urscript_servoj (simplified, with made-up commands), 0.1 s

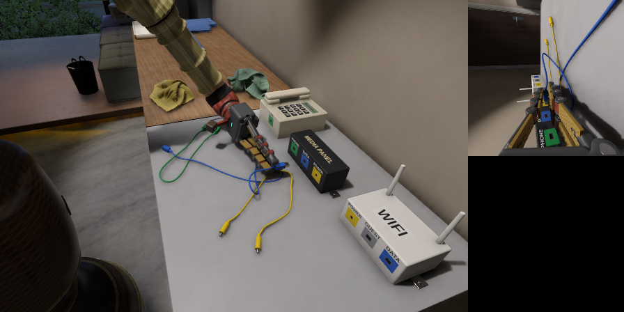R joints 5 45 39 63 -78 83 55, 624 -325 755, -19 -96 -21, 1 21 -98, 10. Torso joints 69. Camera 227 -643 1175, 51 58 -63, 76 -65 1
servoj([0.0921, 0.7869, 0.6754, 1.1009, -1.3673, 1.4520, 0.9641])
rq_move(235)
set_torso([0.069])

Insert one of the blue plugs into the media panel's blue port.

servoj([0.0983, 0.8263, 0.6713, 1.0606, -1.3973, 1.4694, 1.0151])
rq_move(244)
